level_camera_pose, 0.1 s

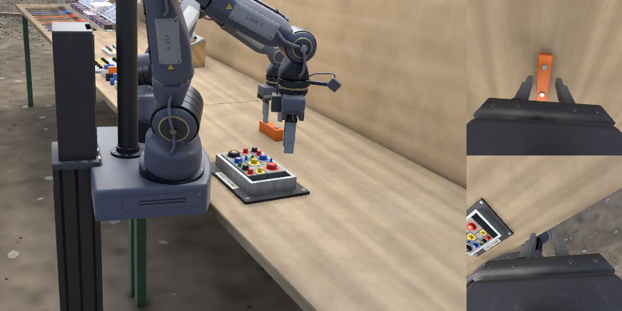R 146 451 1280, 0 100 0, -3 0 -100, 33. L 168 618 2012, 0 100 0, -90 0 -44, 47. Base. Camera 1534, 2 35 94, 100 -5 0
R536613570500600500497500400033 L542654753500600500410500456047 B500500500

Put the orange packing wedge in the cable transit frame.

L542657753500600500410500457047
